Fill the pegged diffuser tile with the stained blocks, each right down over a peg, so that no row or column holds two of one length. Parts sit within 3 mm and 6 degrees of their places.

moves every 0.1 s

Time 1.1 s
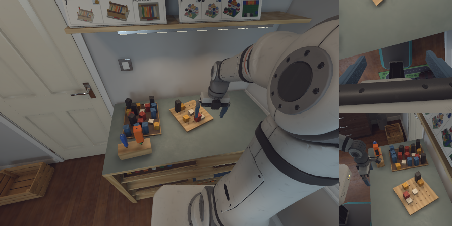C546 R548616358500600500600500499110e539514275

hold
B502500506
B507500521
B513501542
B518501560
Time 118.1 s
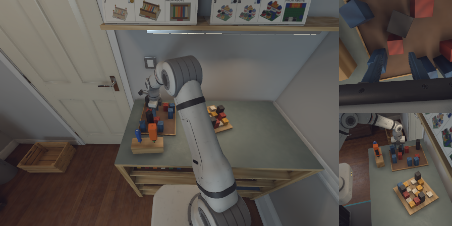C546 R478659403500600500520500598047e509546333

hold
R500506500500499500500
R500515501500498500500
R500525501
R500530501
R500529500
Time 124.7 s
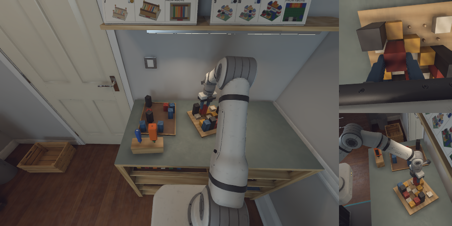C546 R562661418500600500595500532036e550549341

R501517501
R501516501
R500516500
R499515499
R499513499
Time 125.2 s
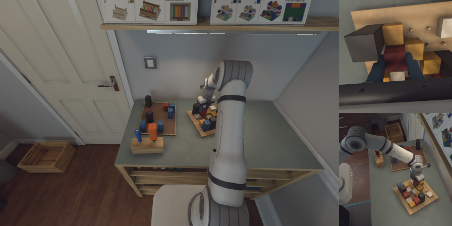C546 R563669418500600500595500532036e551553344

R500511500
R500506500
R500502500
hold
hold
R500501500500500500511
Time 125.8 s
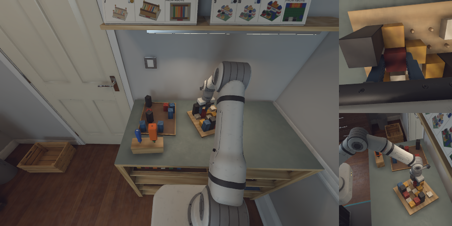C546 R562672418500600500595500532036e551555346

hold
hold
hold
hold
hold
R500494499
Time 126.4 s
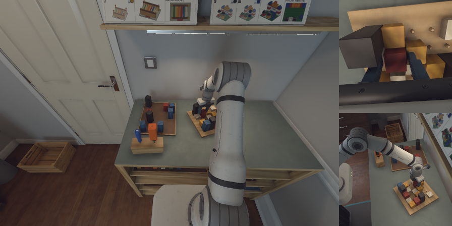C546 R562672418500600500595500532047e551555346

R500484499
R500473499
R500466500
R497463501
R493463502500499500500
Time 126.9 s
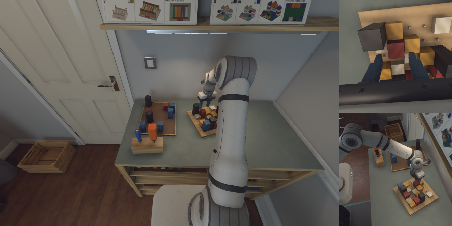C546 R562658418500600500595500532047e550549341

R481468505500494500500
R464476511500485500500
R450485515499477500500
R444493517499472500500
R443498518500470500500
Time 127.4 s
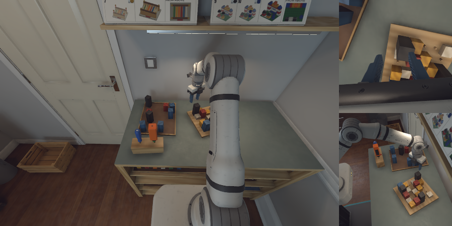C546 R541649425501600500579500562047e541547340

R443501518500469500500
R443501518500468500500
R443501518500468500500
R443501517500468501500
R443503517500469501500
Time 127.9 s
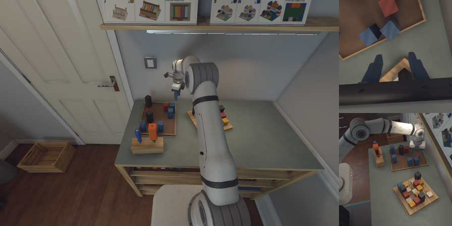C546 R512649434500600500534500594047e527556347

R447509517500473500500
R452516516501480500500
R464521512501489500500
R480522506500496501500
R493516502500499501500
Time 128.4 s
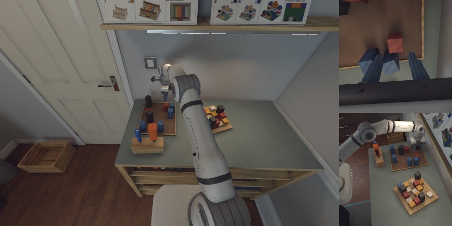C546 R494658440501600499510500600047e516571353

R500508501
hold
hold
hold
R500506499500499500500
R499515499500498500500
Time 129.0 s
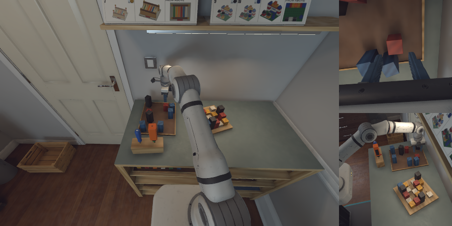C546 R494660440500600500509500600047e516572354

R499526500
R500531501
R500530500
R500525500
R500518500
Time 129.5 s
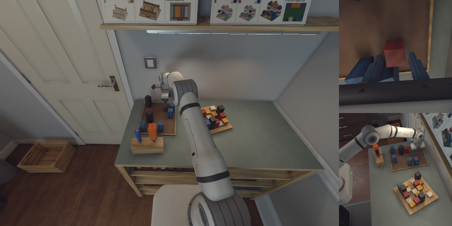C546 R493674440500600500508500600047e515578356

R500513500
R500507500
hold
hold
R500499499501500500481
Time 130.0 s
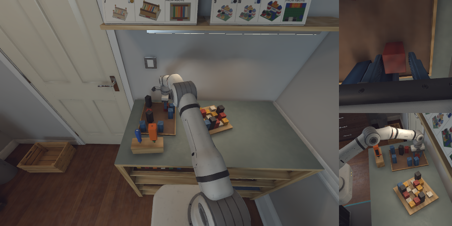C546 R493677440500600500508500600047e515580357

hold
hold
hold
hold
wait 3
R500490500
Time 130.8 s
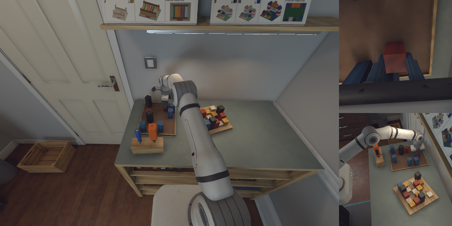C546 R493677440500600501508499600036e515579357

R500479500
R500468500
R500463499
R500460499
R501461499
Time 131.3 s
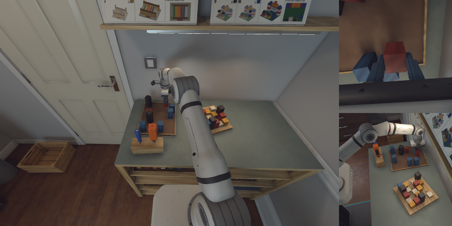C546 R493662440500600501508499600036e516572354

R506462496
R513462493499503500500
R528467485499512500500
R540473478500522500500
R548480474500528500500
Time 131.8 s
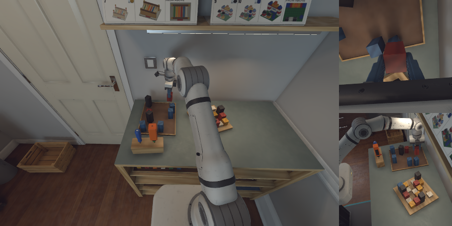C546 R503645434500600500523500597036e522558347

R551484473499530500500
R552489473499532500500
R552490472499532499500
R551490472500532499500
R551490472500532500500
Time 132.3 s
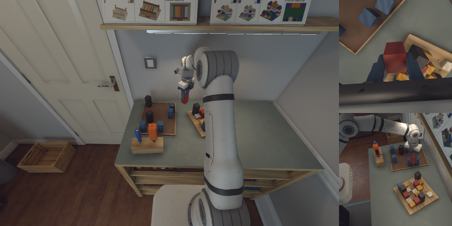C546 R529639421500600500571499571036e534542335

R552492472499532500500
R551494473499530500500
R546502475499522500500
R539510479500514499500
R526516487500506499500
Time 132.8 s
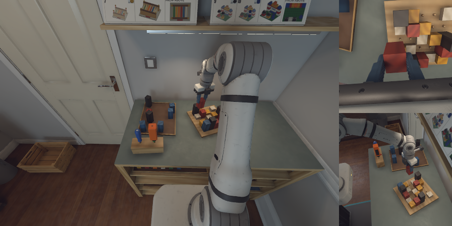C546 R553638408500600500594500533036e545534326

R512517494
R503512498
R501505500500500500500
R500499500
hold
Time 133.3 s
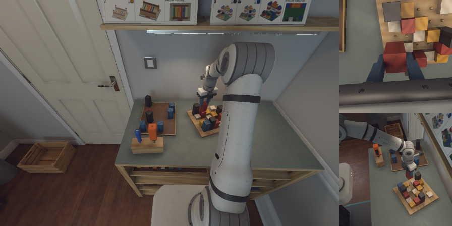C546 R557643406500600500595500532036e546535327

hold
hold
R500509499
R500518499
R500527499
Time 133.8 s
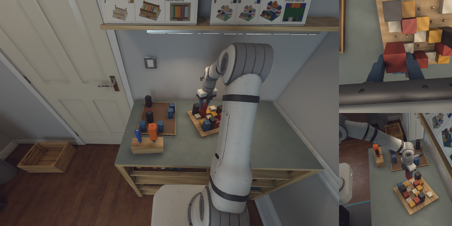C546 R556646406500600500595500532036e546536328

R501529500
R501526500
R500521500
R499517501
R499516501
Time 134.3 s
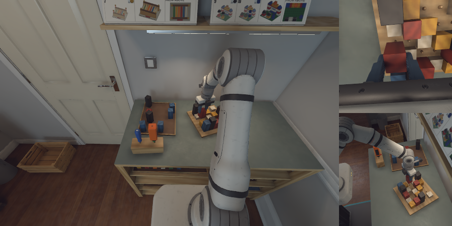C546 R556659406500600500595500532036e547541334

R500516500
R500516499
R500516498
R500516500
R500516500
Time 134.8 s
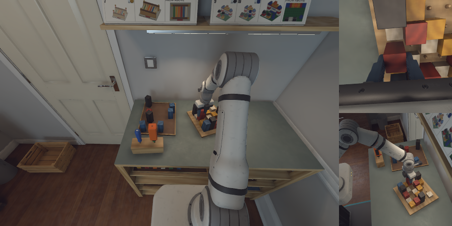C546 R556667406500600500595500532036e548544337

R501515501
R501513500
R500511500
hold
hold
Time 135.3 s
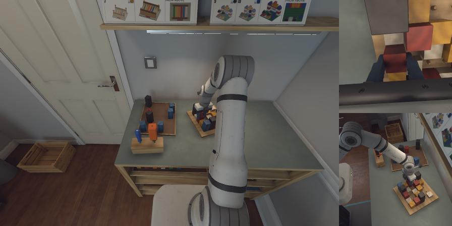C546 R556673406500600500595500532036e548548340

R500501500
hold
hold
R500500500
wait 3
R500500500500500500511
hold
hold
